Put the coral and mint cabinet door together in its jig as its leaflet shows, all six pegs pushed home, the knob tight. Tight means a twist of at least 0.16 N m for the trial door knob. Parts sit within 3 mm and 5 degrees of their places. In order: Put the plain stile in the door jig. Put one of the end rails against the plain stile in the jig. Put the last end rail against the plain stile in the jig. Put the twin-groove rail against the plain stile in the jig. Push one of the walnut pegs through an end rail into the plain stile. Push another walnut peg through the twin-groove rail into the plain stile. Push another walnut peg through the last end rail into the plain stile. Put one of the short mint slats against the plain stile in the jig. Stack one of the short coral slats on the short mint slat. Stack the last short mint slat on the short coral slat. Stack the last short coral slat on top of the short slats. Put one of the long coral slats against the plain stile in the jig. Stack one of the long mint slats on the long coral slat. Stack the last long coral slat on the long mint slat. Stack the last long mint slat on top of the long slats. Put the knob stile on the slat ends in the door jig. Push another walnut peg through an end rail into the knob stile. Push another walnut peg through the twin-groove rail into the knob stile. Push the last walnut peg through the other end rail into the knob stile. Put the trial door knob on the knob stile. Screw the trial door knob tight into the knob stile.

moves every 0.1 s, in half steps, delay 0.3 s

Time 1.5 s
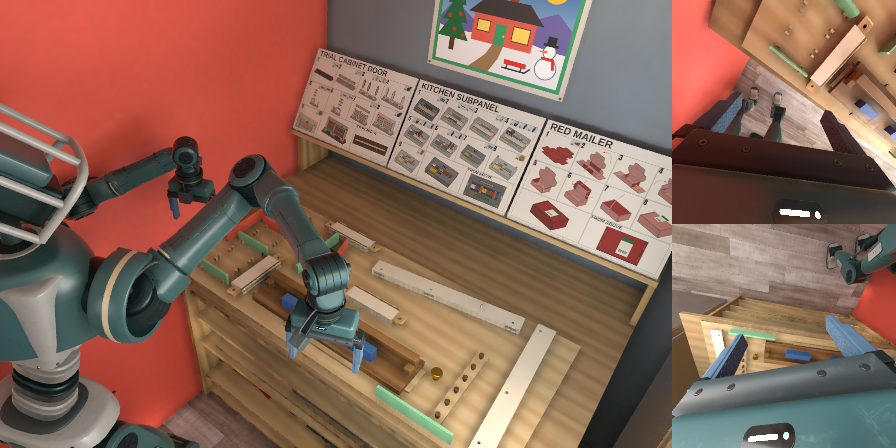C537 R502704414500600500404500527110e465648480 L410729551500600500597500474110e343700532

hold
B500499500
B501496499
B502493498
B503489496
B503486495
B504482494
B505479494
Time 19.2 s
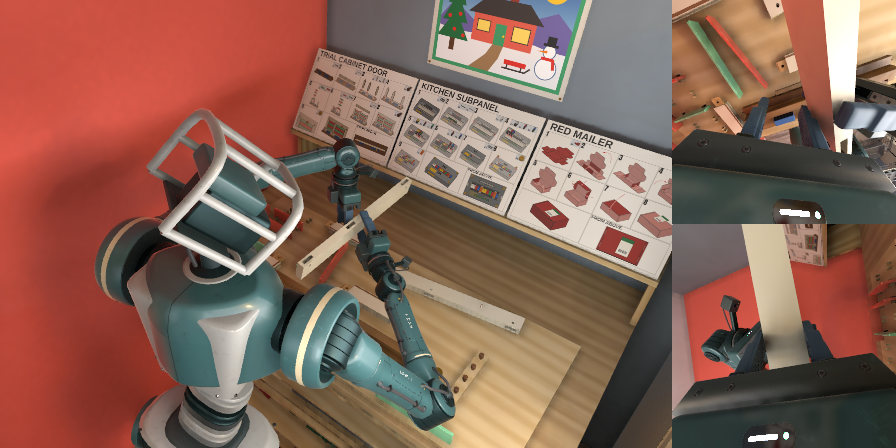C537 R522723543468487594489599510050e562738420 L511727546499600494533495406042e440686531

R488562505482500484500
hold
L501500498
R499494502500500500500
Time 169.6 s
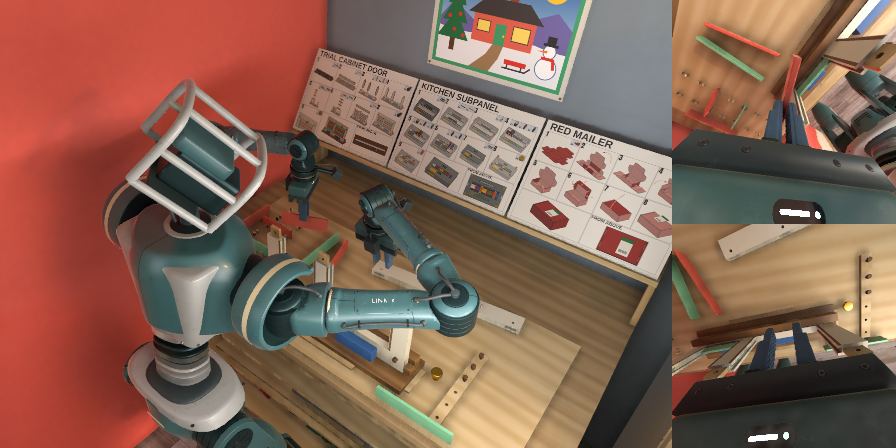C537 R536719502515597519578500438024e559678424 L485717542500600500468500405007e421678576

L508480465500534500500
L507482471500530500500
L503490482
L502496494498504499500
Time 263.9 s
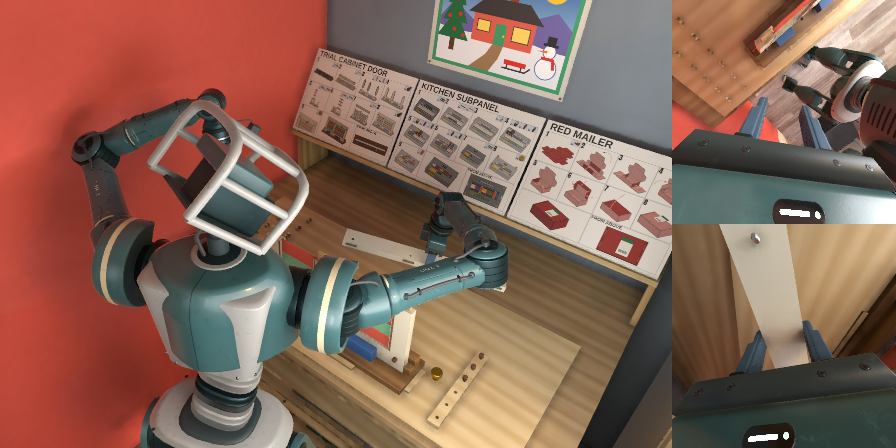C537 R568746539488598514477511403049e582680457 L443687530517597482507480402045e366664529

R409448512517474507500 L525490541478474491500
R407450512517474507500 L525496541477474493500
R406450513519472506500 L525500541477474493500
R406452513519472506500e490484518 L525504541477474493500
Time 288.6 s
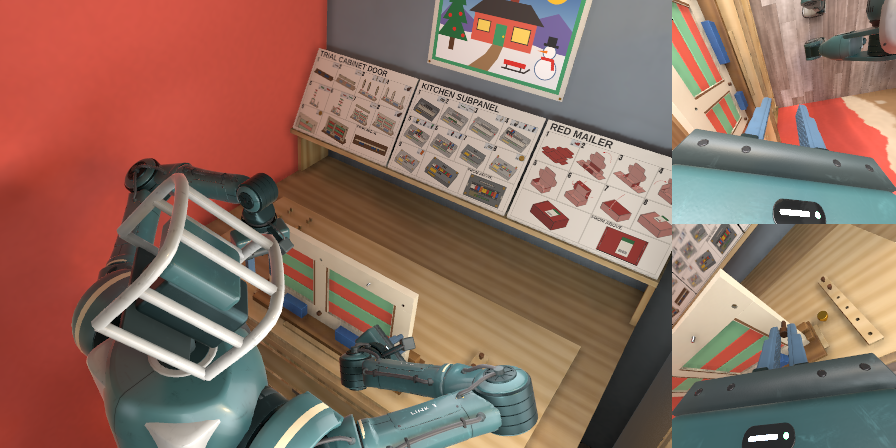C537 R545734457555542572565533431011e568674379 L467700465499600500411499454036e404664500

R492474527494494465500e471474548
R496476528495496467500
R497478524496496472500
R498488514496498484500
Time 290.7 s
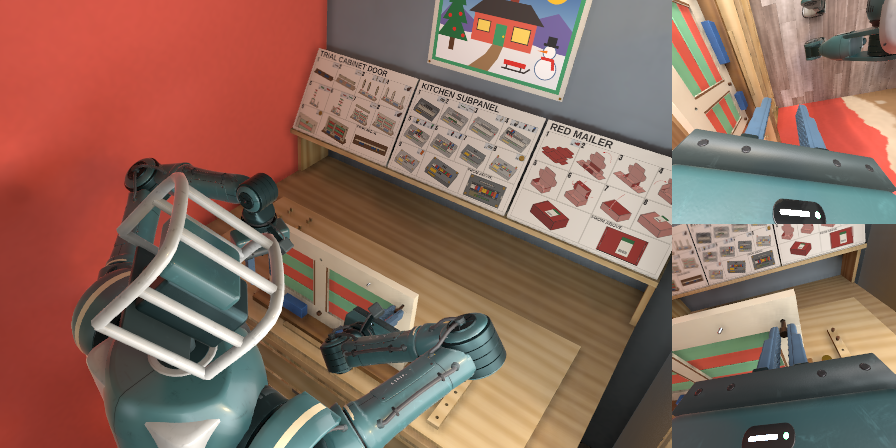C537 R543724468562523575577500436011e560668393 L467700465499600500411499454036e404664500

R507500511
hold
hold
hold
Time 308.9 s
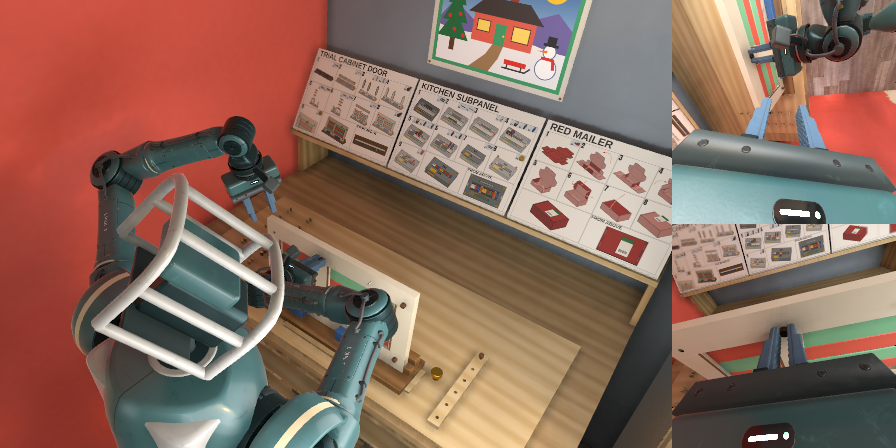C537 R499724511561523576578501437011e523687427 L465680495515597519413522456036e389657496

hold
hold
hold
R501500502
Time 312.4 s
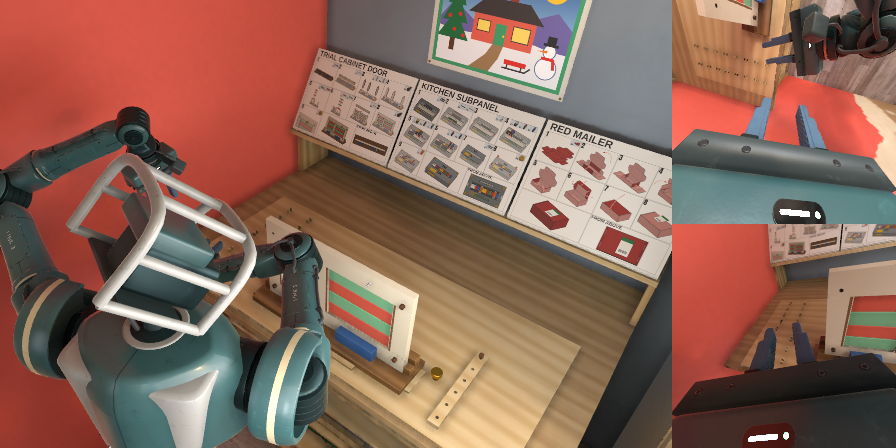C537 R428721520526523594596501473024e485684465 L407680504507597524438522425036e337657475

hold
R528488511498502512503
R561474520496504526500
R582468525494508534500
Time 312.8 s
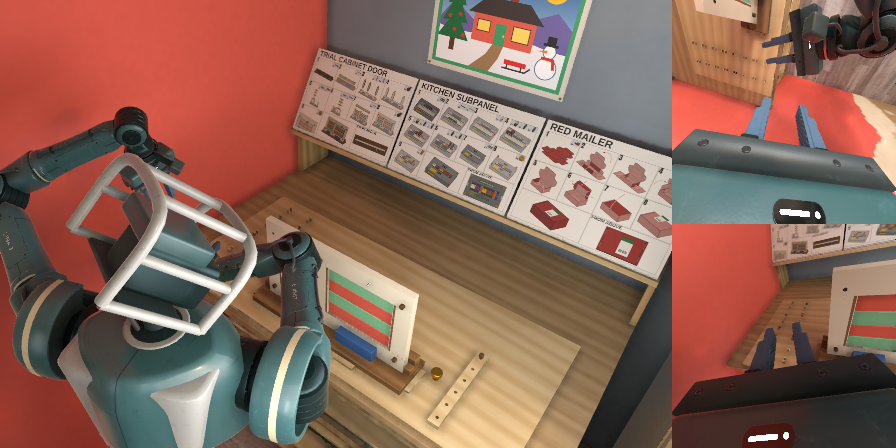C537 R429721520526523594596501473024e486684465 L407680504506597523438522425036e338657475

R583468523493508536500
R585470522494508534500
R588472518494510534500
R590474515492512533500
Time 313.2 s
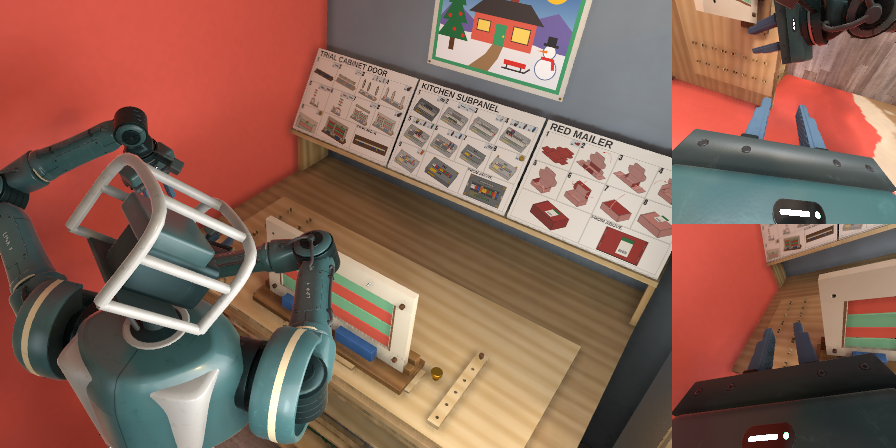C537 R442716524524531592593519469027e504683464 L407680504506597524438522425036e337657475

R590476513492512533500
R591480509494512534500
R593482505494514534500
R593484503492514533500e575502454
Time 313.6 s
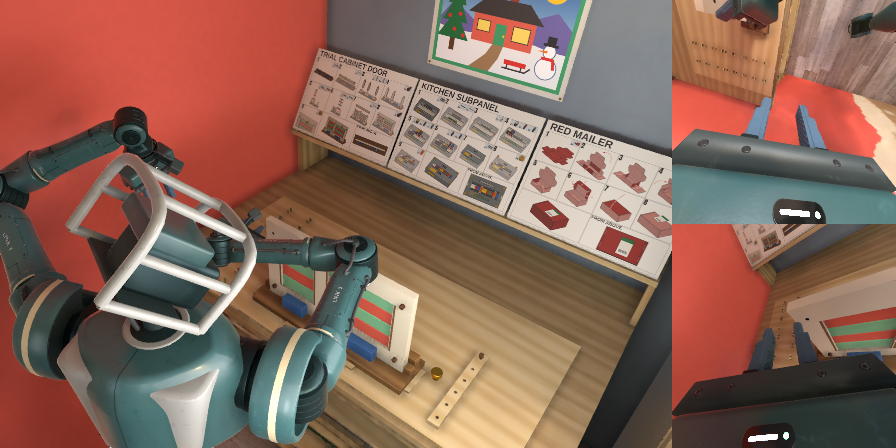C537 R460709527522541589583540461027e523683458 L407680504506597524438522425036e337657475

R594488501490514533500
R594490499490516533500
R595494497491516531500
R595496495493516531500
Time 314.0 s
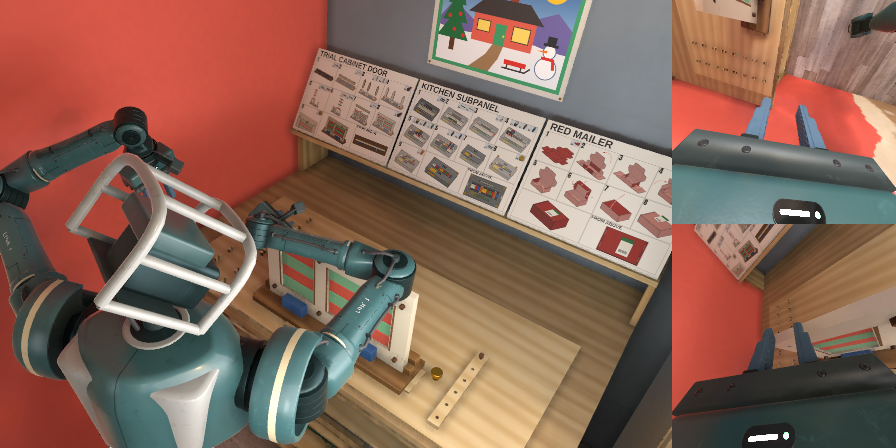C537 R483705528518552584564558450027e540685448 L407680504506597523438522425036e337657475

R595498491491518531500
R593502488491520531500
R596506487489520528500
R594512485489520528500e538502445
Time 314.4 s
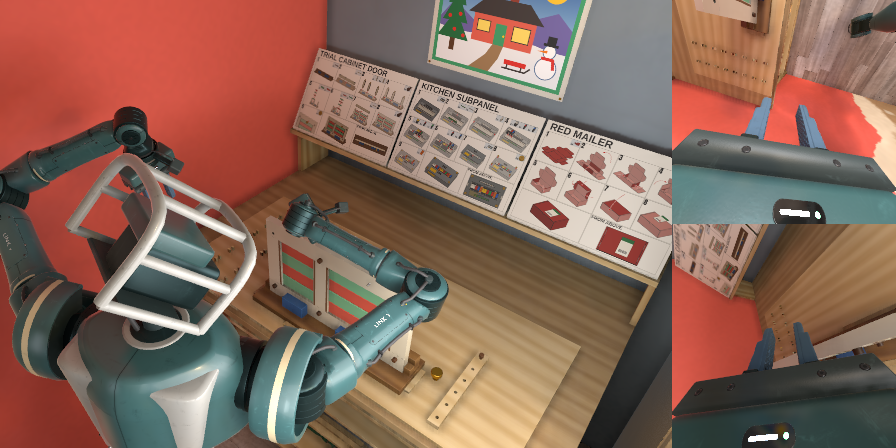C537 R501705527515559579545567441027e552687436 L407680504506597523438522425036e337657475

R593512482489520528500
R594514480489522528500
R590520479489522528500
R590526477487522528500
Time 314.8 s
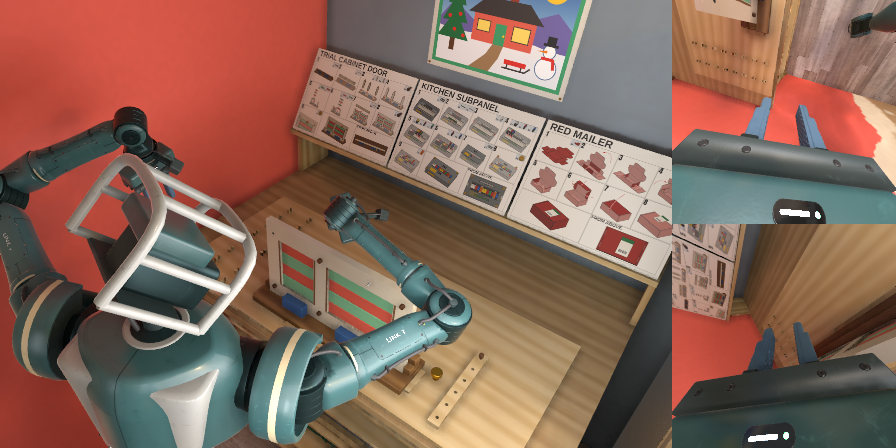C537 R521706523512568572520570431027e560688424 L407680504506597523438522425036e338657475

R589528475488522526500
R585532474489524524500
R584534471489524524500
R582540470487524523500
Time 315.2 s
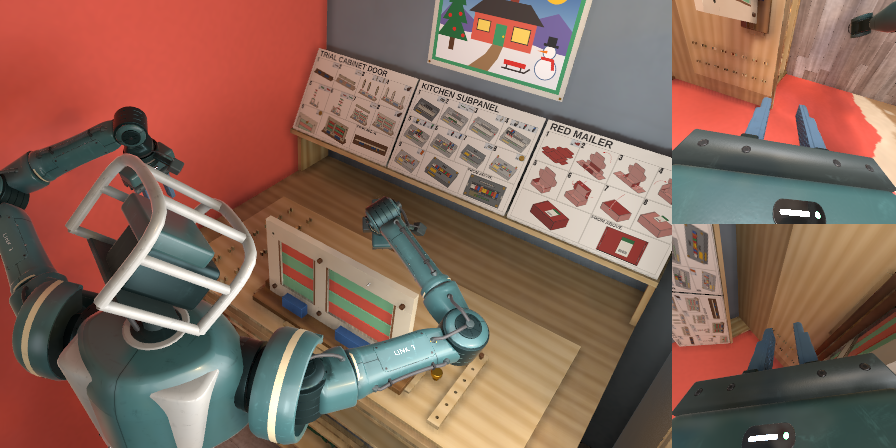C537 R541711518508576565494566425027e564690415 L407680504506597523438522425036e338657475

R581542468487526523500
R577546467487526523500e507504471
R576550464487526523500e506500479
R574554464485528521500
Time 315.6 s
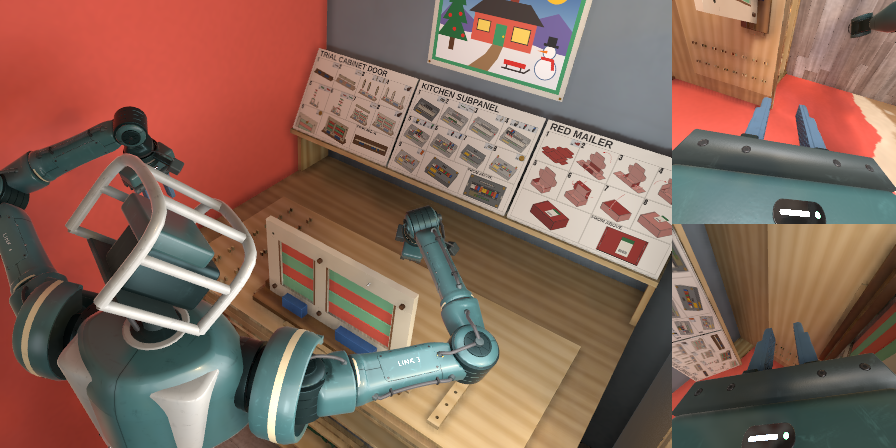C537 R561720511504583556466554423027e566692407 L407680504506597524438522425036e338657475

R569556464486528519500
R566560461486528519500
R564564461486528519500
R562566462484528518500
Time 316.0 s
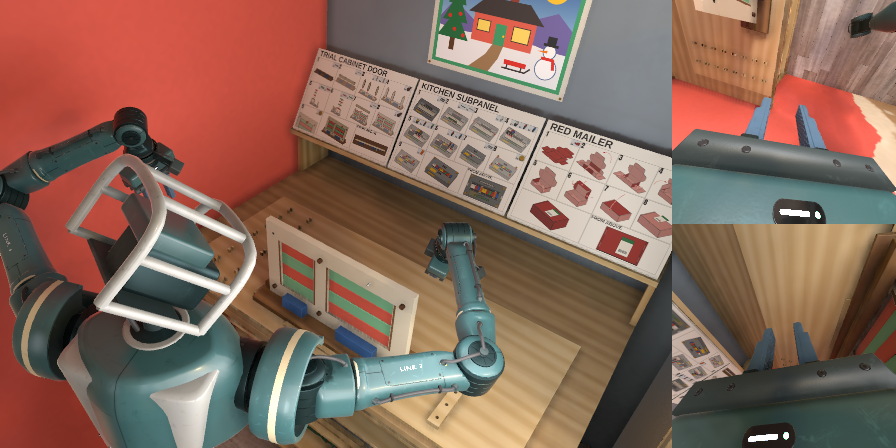C537 R575729504501588548445541427027e567693403 L407680504506597523438522425036e338657475

R556568460484528518500
R551570461485528516500
R551572461485530514500
R548574460483530514500
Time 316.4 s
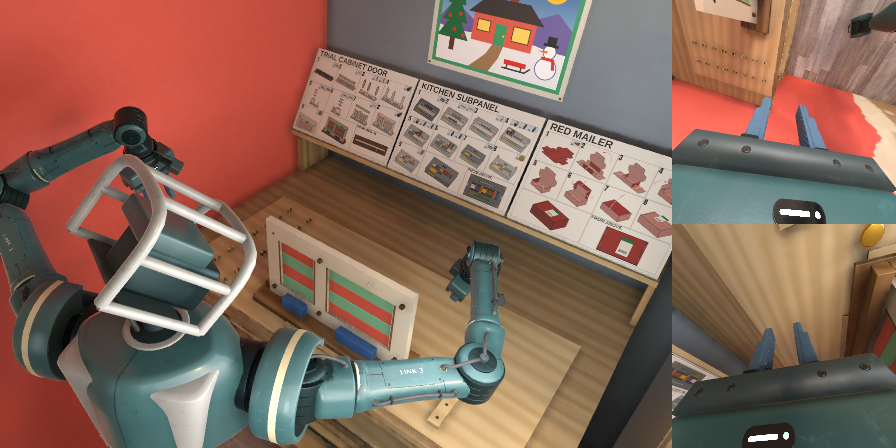C537 R590745494496593537424522438027e567697403 L407680504506597524438522425036e338657475

R544576459483530514500
R538570463486528512500
R533562468487524509500
R518536480493514504500
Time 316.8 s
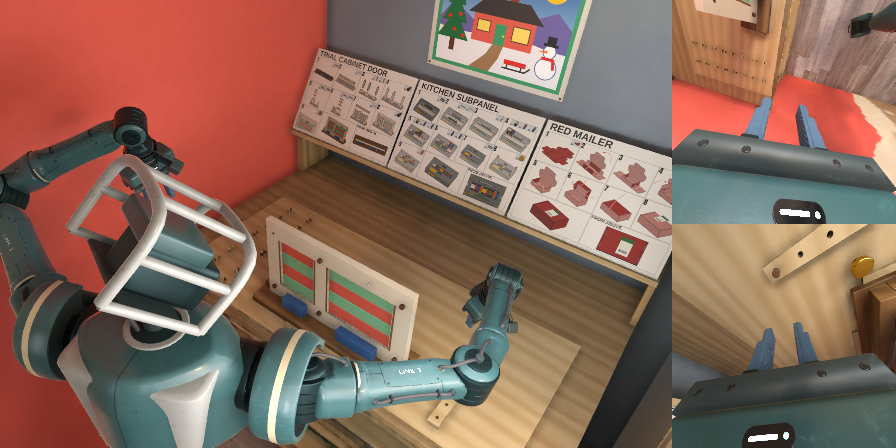C537 R599759486493595529412508453027e565701406 L407680504506597524438522425036e338657475

hold
hold
R500500500
hold
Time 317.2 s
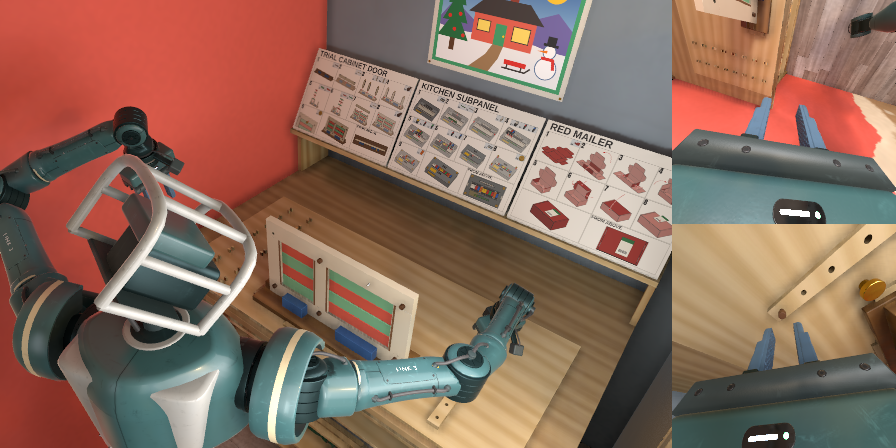C537 R604770481491597523406500466027e564704409 L407680504506597523438522425036e338657475

hold
hold
R501500498
hold
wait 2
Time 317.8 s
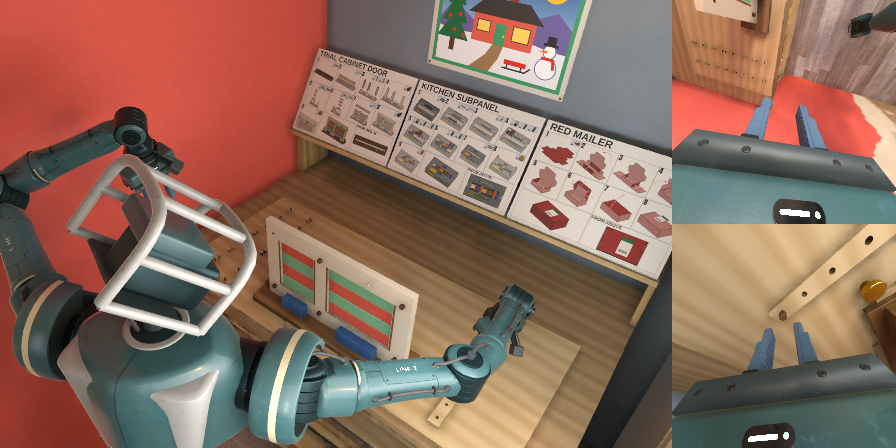C537 R604770480492597523406500466027e564704409 L407680504506597523438522425036e338657475

R499522502
R499544504498500499500
R499550504e488516526
R499540502e490510518
R500522500
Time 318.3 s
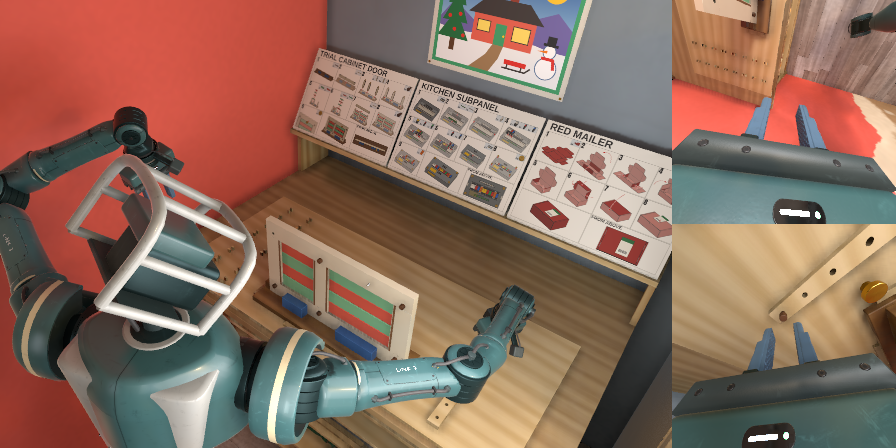C537 R604773480492597523406500466027e563706411 L407680504506597524438522425036e338657475

hold
hold
R500500500500502500473
hold
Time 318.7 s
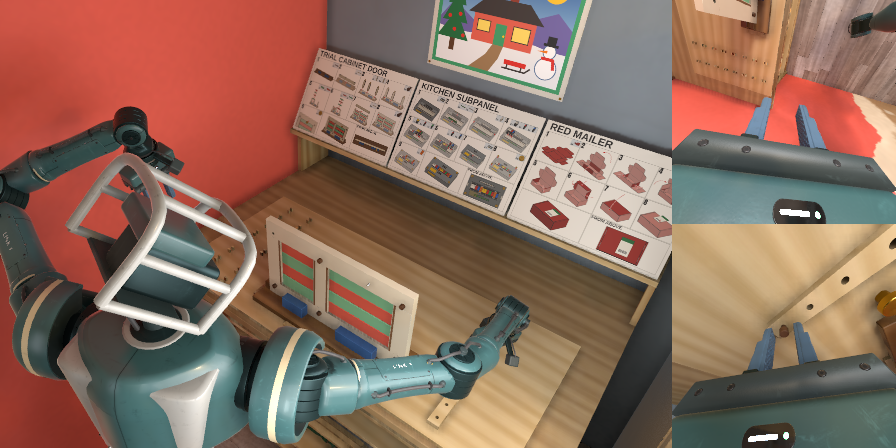C537 R604780481492597522406500465027e562708413 L407680504506597524438522425036e337657475

R500500500500500500500
hold
hold
hold
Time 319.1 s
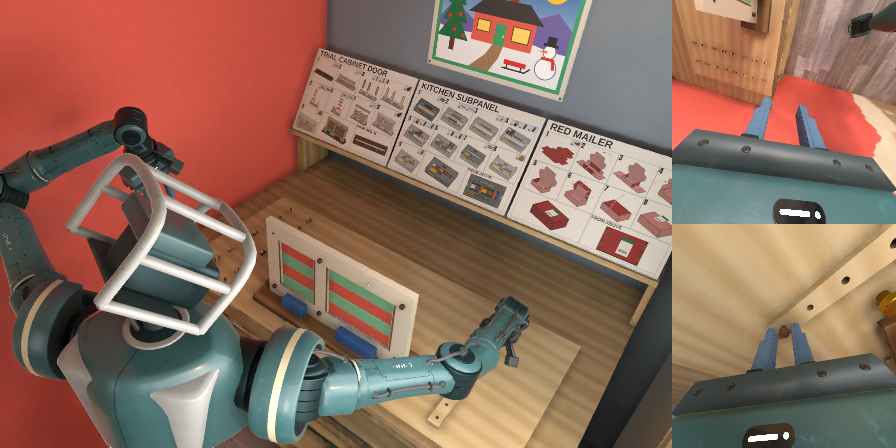C537 R604780481492597522406500466012e562708413 L407680504506597523438522425036e337657475

R500498500
R500488500
R502476501
R500462500
R501454498
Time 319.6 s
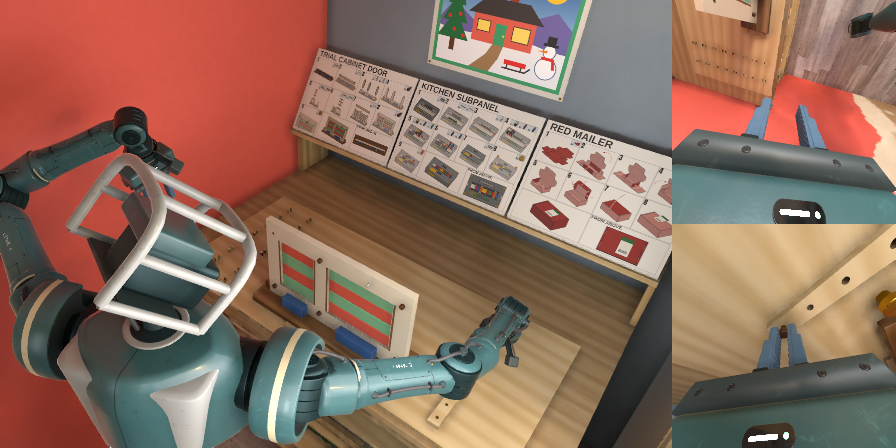C537 R604779481492597522406500466011e562707413 L407680504506597523438522425036e337657475

R500468500
R500490500
hold
hold
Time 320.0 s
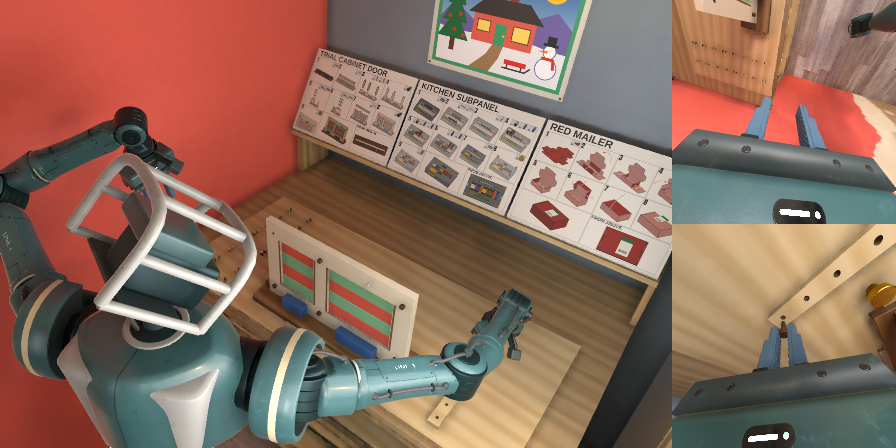C537 R604771481492597523406500466011e564704410 L407680504506597524438522425036e337657475

R483472520
R464444542
R449428551
R441428551
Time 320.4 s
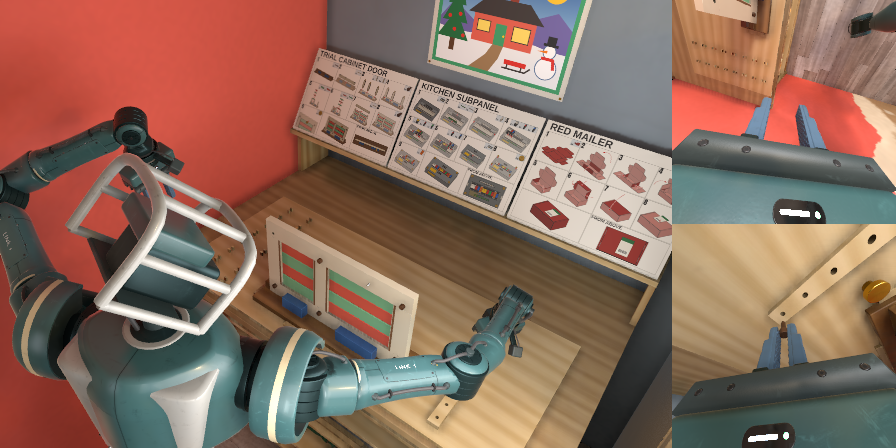C537 R603769482492597523406500466011e564703410 L407680504506597524438522425036e338657475

R436430547
R430432544
R423434540e498474512
R420438536
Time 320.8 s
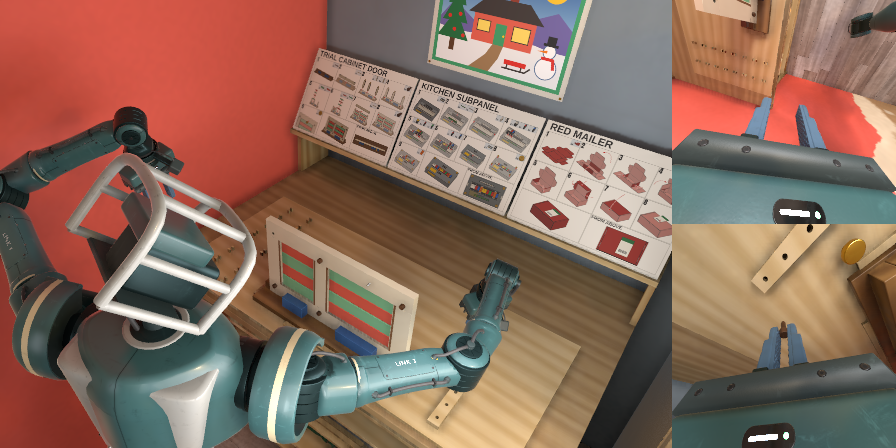C537 R591754493492597523406500466011e564699413 L407680504506597523438522425036e338657475

R419440534
R415442533500498500500
R412446530501494496500
R413450526504490493500
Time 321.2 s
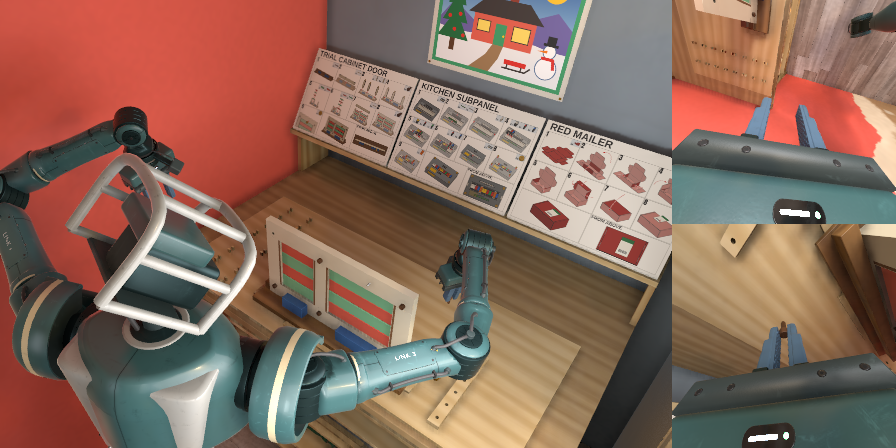C537 R574740502492597523406500466011e563694416 L407680504506597523438522425036e338657475

R427458522510482488500
R438464519513476483500
R445470517515472479500e499488504
R447472517513472479500e499482504
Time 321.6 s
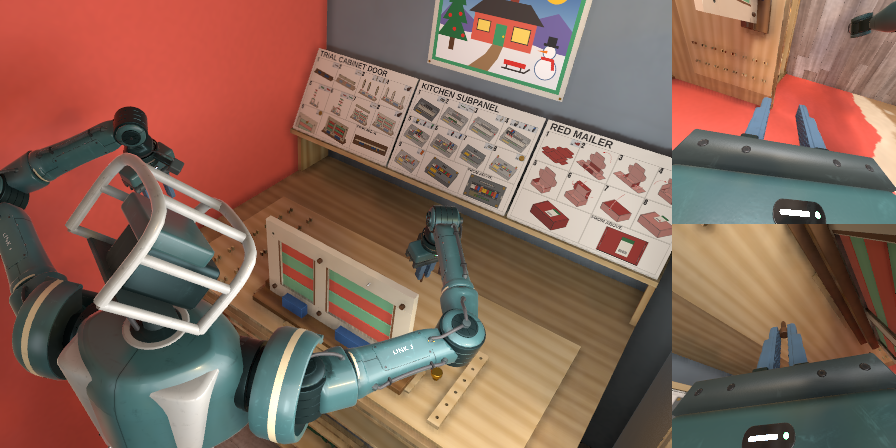C537 R558730507495597524408505461011e561691420 L407680504506597523438522425036e338657475

R447474515513472479500e495486509
R447474515511472476500
R445474515511472476500
R446478513509474476500
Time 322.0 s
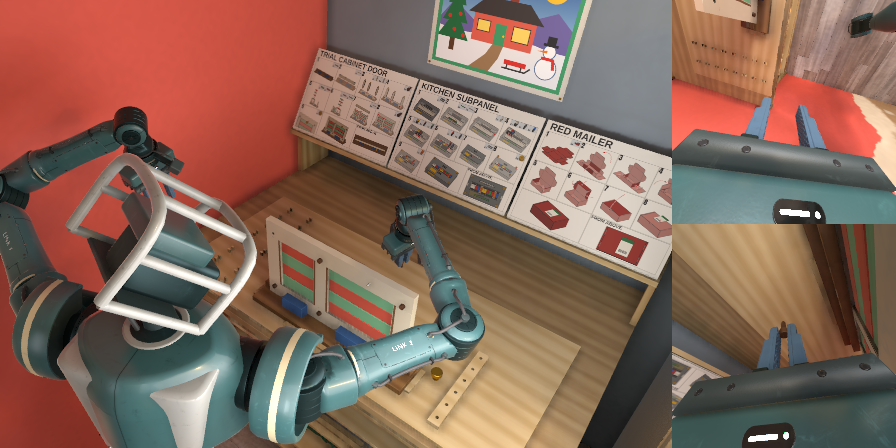C537 R545723512505594535422525443011e561689422 L407680504506597523438522425036e338657475

R447478511509474476500
R447478511508474475500
R444478512508476475500
R444480512506476473500
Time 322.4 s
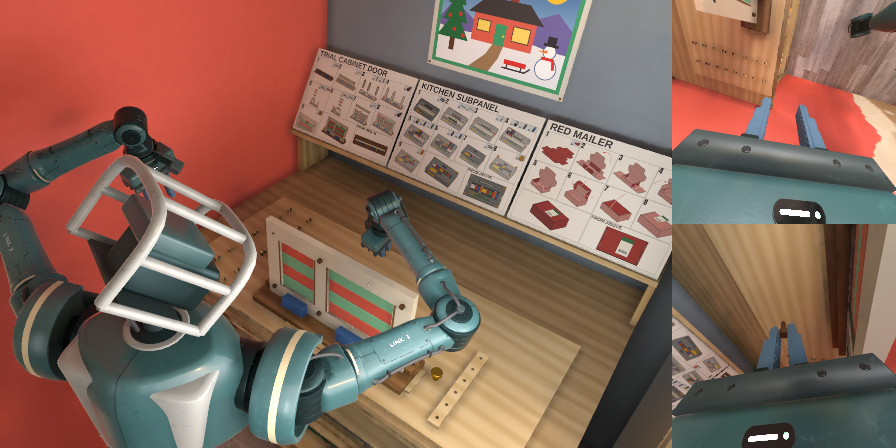C537 R534718514513590542438541433011e559687426 L407680504506597524438522425036e338657475

R445480510507476471500
R443482510507476471500
R443482510504476472500
R443482510505478470500
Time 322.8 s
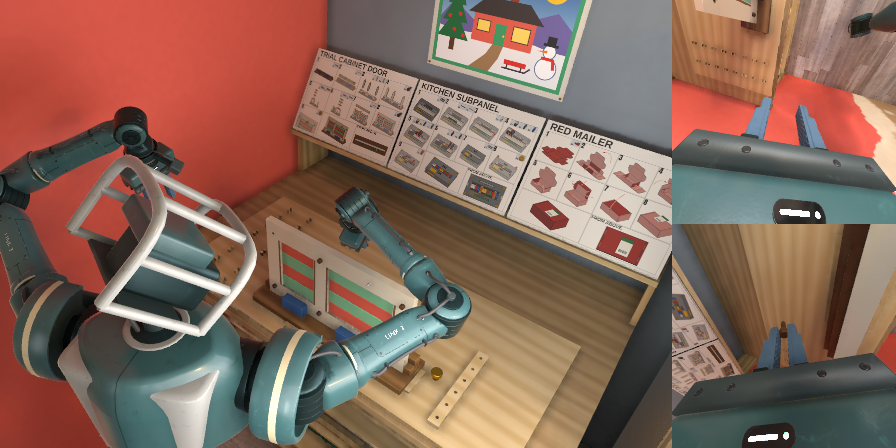C537 R523714517522584550461554426011e554684432 L407680504506597523438522425036e338657475

R443484510503478470500
R443484510503480470500e464474535
R443486510503480470500
R441488509501480469500
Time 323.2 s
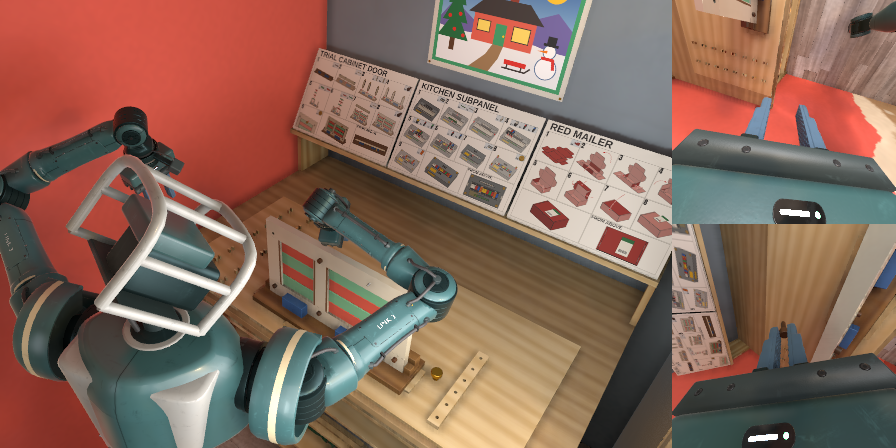C537 R510710519531576557487563423011e548681440 L407680504506597523438522425036e338657475

R441492509499480468500
R441490509500482466500
R439492507500482466500
R439494507500484466500
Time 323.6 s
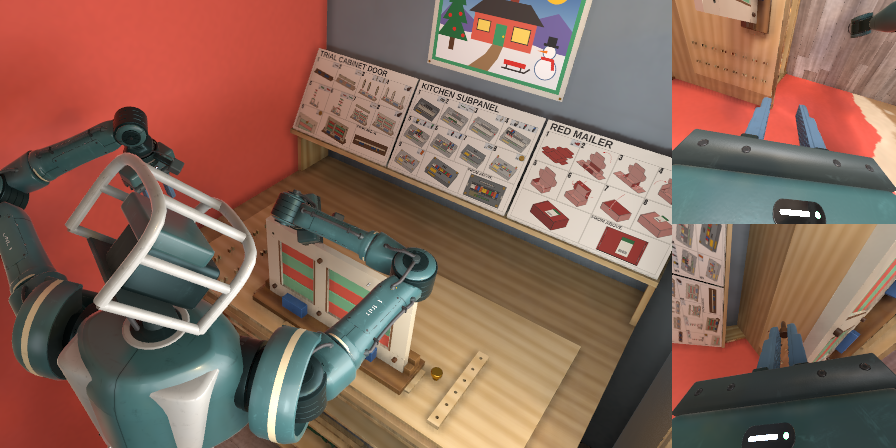C537 R498707522539568563513563423011e538676448 L407680504506597524438522425036e337657475

R441498509500486466500
R441502509498486466500
R443506508498486466500
R443510510498486466500
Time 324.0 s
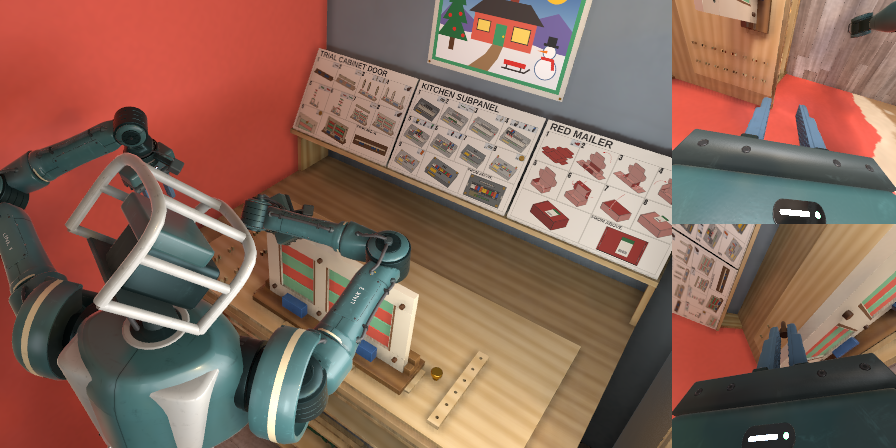C537 R485706523546558567538556426011e525672456 L407680504506597523438522425036e338657475

R445516510496488465500
R447522511494488465500
R453532511494488465500e433502513
R461540511496490465500
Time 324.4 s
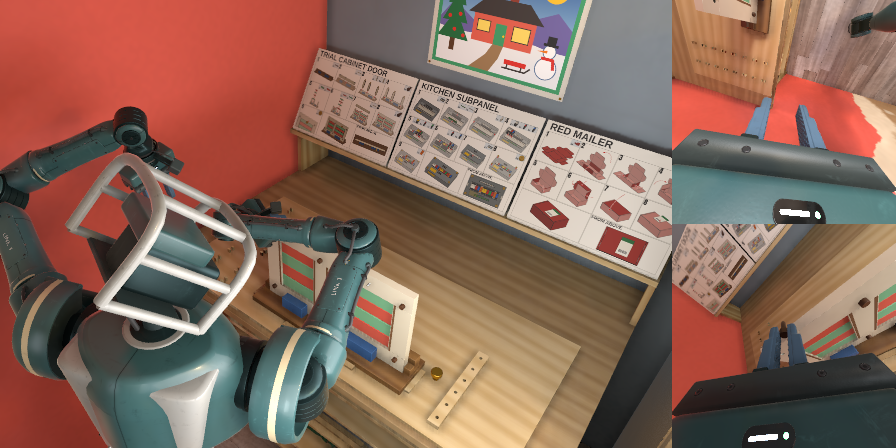C537 R473707526553546571558541430011e511671461 L407680504506597524438522425036e338657475

R473546513496492465500
R485552514494492465500
R496550513493494467500
R501544511494496473500
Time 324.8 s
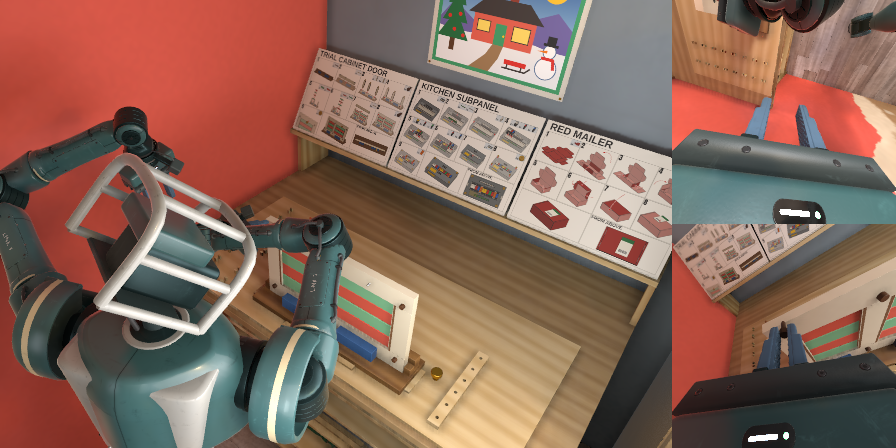C537 R463714528559534574572521433011e496673464 L407680504506597524438522425036e338657475

R501526504496498484500
hold
hold
hold
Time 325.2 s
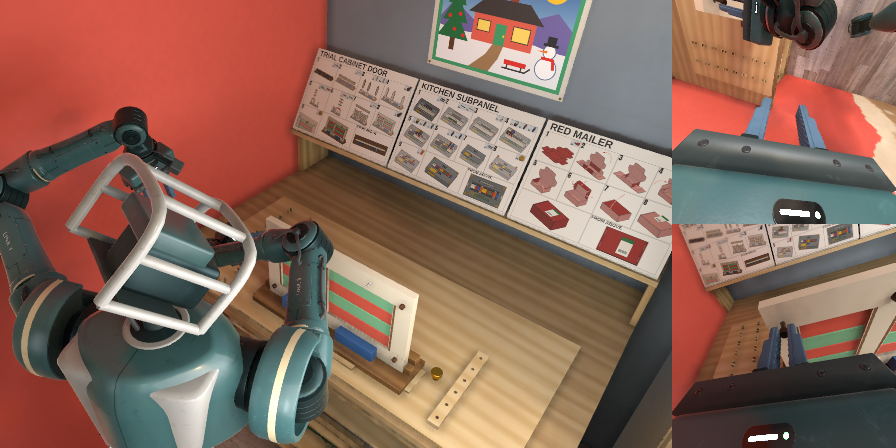C537 R462724531563524574576501435011e490678465 L407680504506597524438522425036e338657475

R501498504502498501500
R502498507502496501500
R506498508
R507498511
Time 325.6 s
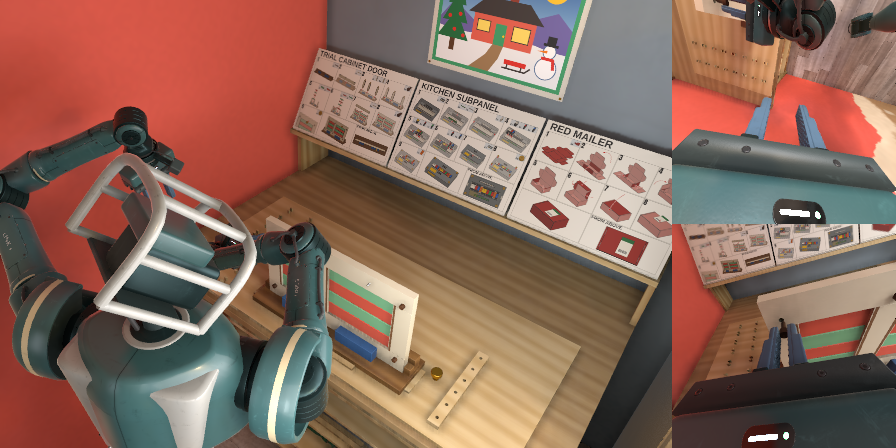C537 R462724531562523575577501436011e490678465 L407680504506597524438522425036e337657475

R507500511
R507500511
R508500509
R508500509
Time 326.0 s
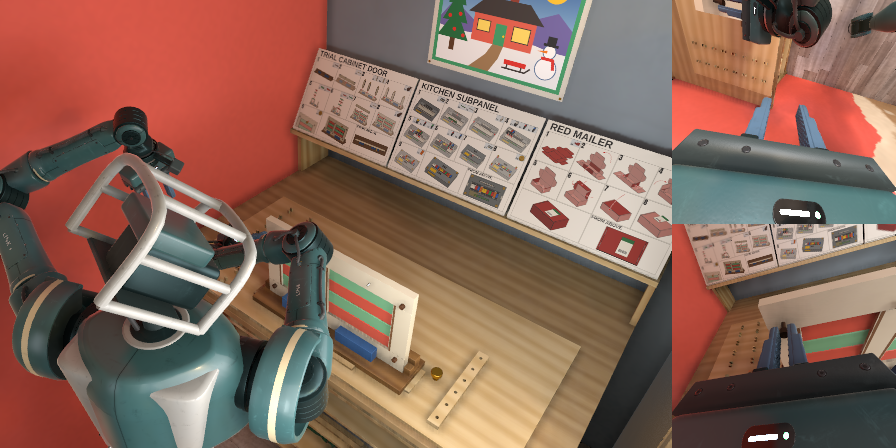C537 R464724533561523576577501437011e491678465 L407680504506597523438522425036e337657475

hold
R501500502
hold
hold
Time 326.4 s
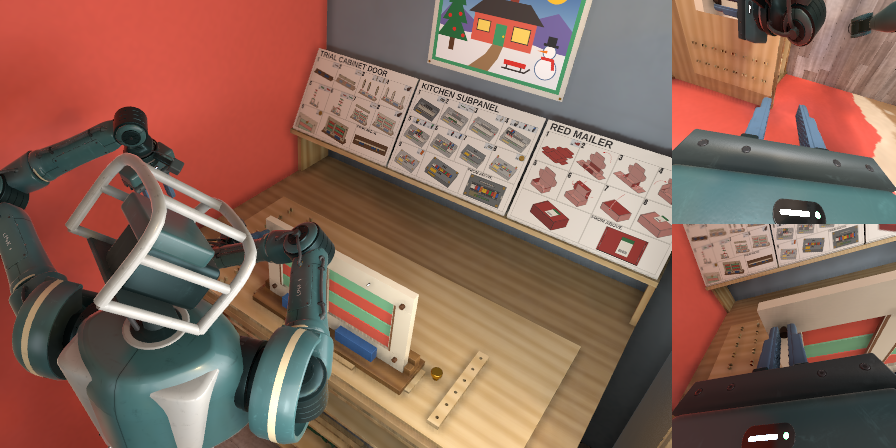C537 R465724535561523576577501437011e492678465 L407680504506597523438522425036e337657475

R505500506
R509500511
R511500514
R509500511
R507500511
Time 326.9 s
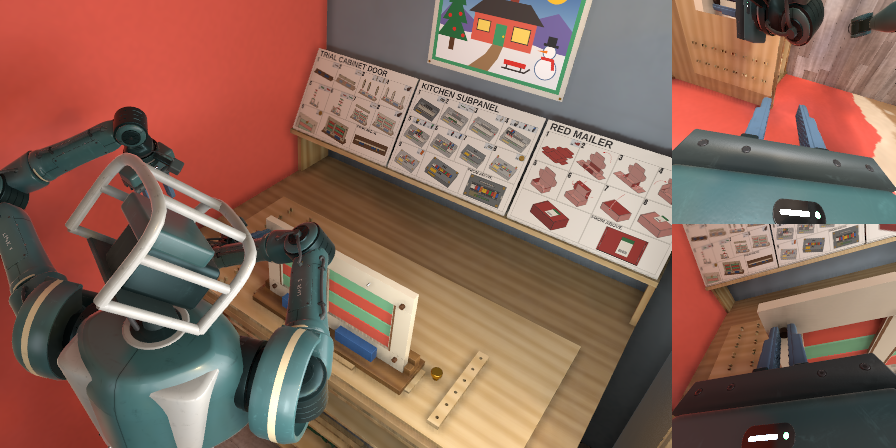C537 R466724536561523576577501437011e493678465 L407680504506597523438522425036e337657475

R508500509
hold
R505500506
hold
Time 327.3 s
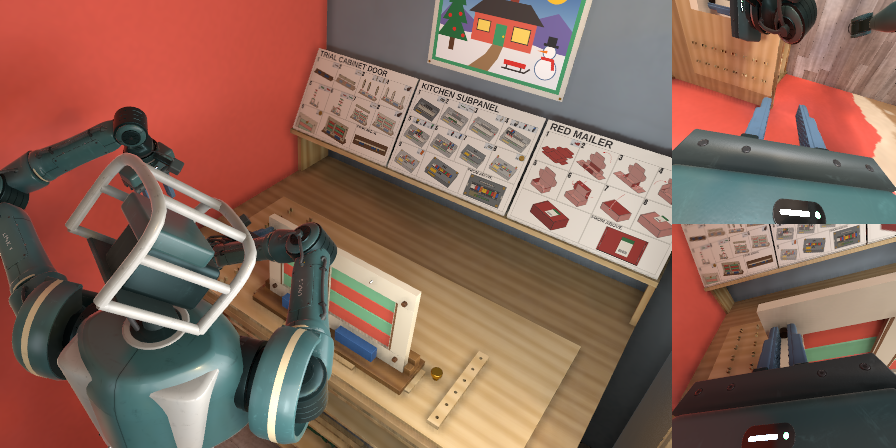C537 R467724538561523576578501437011e493678465 L407680504506597524438522425036e337657475

hold
hold
R501500502
R500500500502500501513
R500500500
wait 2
